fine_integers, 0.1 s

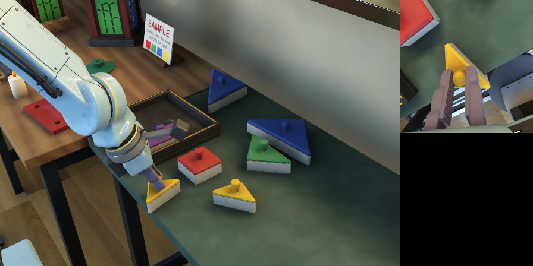R 404 115 51, 38 -14 -92, -36 -93 -1, 14. Camera 135 -497 600, 42 71 -56, 83 -55 -8
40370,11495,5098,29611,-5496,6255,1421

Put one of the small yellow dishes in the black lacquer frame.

40478,11582,7897,29651,-5369,6263,0
